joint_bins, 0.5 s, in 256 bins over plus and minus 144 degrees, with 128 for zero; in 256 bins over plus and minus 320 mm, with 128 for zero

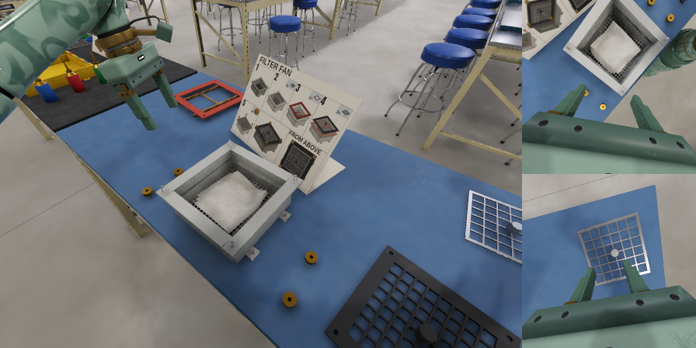R joints 107 79 -109 69 113 -84 54, 465 -652 162, 18 -14 -97, -62 -79 0, 49. L joints 95 30 -65 64 142 -135 -17, 583 213 289, -7 -24 -97, -98 21 1, 81. Torso joints 334. Base. Head 0 46. Camera 148 0 551, 69 0 -72, 0 -100 0

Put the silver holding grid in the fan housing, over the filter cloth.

128 128 127 126 129 129 126 115 128 127 128 127 128 128 127 188 128 128 128 128 128 128
